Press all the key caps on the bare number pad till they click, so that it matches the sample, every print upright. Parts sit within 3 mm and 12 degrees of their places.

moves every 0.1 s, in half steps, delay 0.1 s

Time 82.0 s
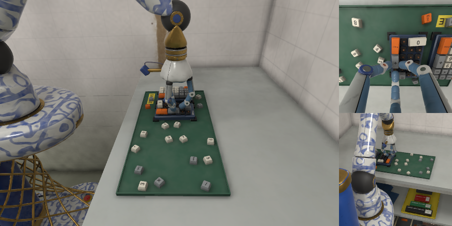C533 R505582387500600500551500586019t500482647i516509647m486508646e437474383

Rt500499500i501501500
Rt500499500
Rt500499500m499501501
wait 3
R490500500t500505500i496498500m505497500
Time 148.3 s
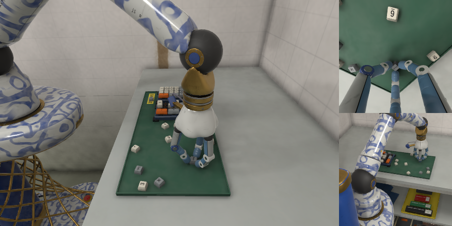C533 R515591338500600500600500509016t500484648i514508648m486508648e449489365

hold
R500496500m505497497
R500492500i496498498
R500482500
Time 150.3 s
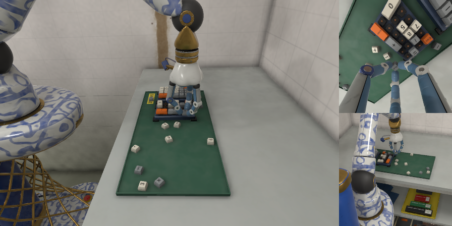C533 R511581383500600500598500520015t500484647i513507647m487507647e441478387

R495498575500494500500
R495500563
R497500546500496500500
R498500527
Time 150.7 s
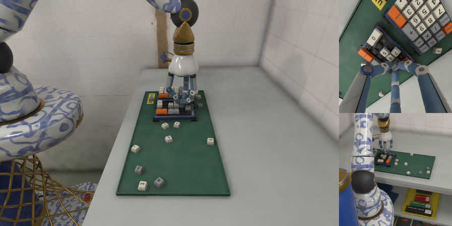C533 R510581398499600500597501524015t500484647i513507647m487507647e440478393

R499500513
R499500504
R500500502
hold
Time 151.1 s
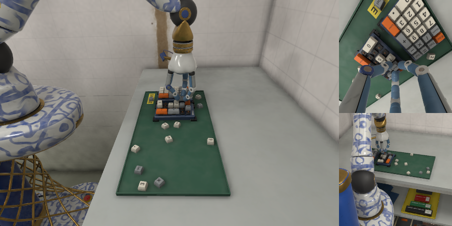C533 R510581401499600500597501525015t500484647i513507647m487507647e439479394

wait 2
R500502500
R500504500
R500504500
R500504500
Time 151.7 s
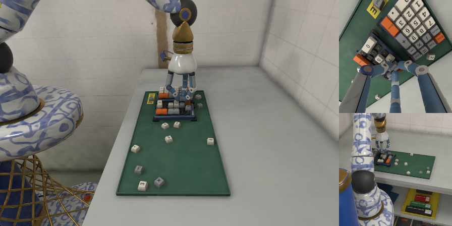C533 R510582401500600500597500525015t500484647i513507647m487507647e440479394

hold
hold
Rt500504498i495499498m504497498
hold
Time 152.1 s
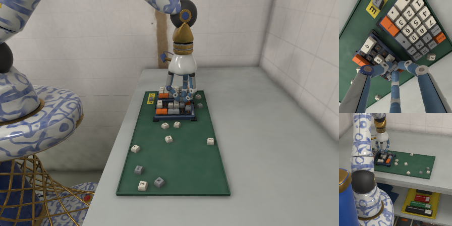C533 R510583401500600500597500525015t500484647i513507647m487507647e440479394

Rt500503499i497499499m503498499
Rt500501500i499499500m501499500
R500498500t500499500i501499500m500500499
R500496500t500498500i502500500m499501499
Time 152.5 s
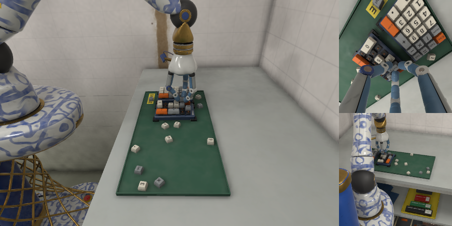C533 R510583401499600500597501525016t500484647i514508647m486508647e440479394

R500494500t500497500
Rt500497500i502501500m498501500
Rt500498500i502502500m498502500
Rm498501500
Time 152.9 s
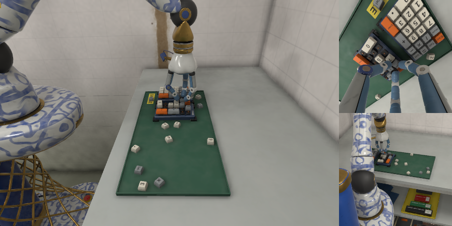C533 R510582401499600500597501525021t500481647i516508647m485509647e440479394

hold
hold
Rt500501500
hold
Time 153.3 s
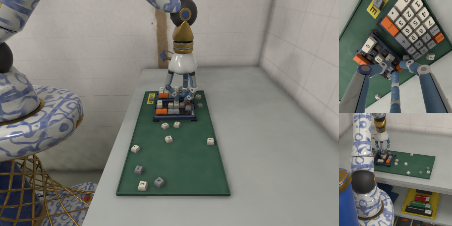C533 R510582401499600500597501525023t500480647i517510647m483509647e440479394

hold
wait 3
R500492502500508498500
R501486504500522498500
R502488508500542500500
